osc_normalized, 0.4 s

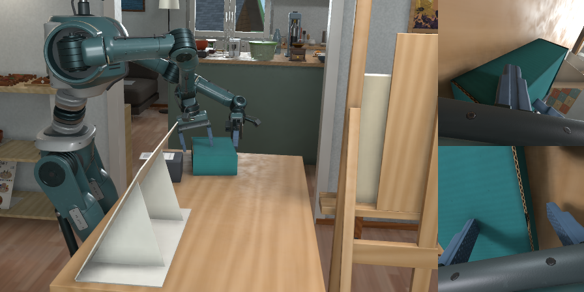R 402 87 77, 21 1 -98, -98 -5 -21, 91. L 546 166 57, -9 -79 -61, -8 -60 80, 0. Base. Camera 414 -1687 590, 4 96 -28, 100 -3 2

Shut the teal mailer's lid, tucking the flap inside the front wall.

[-0.004, -0.013, 0.113, 0.004, 0.005, 0.012, 0.08, 0.025, 0.015, 0.122, 0.056, -0.064, -0.041, 1.00, 0.000, 0.000, 0.000]
